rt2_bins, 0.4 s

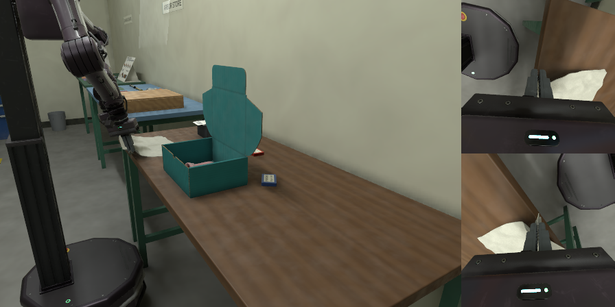R 249 -118 43, 23 0 -97, -85 50 -19, 2. L 249 144 42, 23 0 -97, 97 9 23, 3. Base. Camera 22 -1385 446, 45 83 -33, 88 -48 0

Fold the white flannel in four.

0 120 127 123 127 132 128 255 120 128 124 127 133 128 254 128 128 128
